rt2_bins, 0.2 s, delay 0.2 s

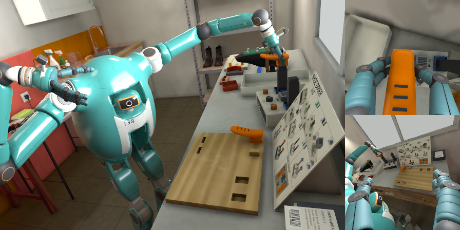R 295 -225 445, 54 76 -37, 68 -65 -34, 126, tips 0 -75 146, 12 74 147, -12 74 147. L 513 644 238, 29 25 -92, 62 -78 -1, 28, tips 0 22 145, 12 -23 146, -12 -23 146. Base. Camera 1031 -526 644, -69 57 -44, 70 69 -20

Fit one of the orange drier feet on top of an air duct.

0 128 128 128 128 128 128 0 128 128 128 128 128 128 128 128 128 128 128 121 128 128 128 228 128 128 128 128 128 128 128 128 128 128 128 128
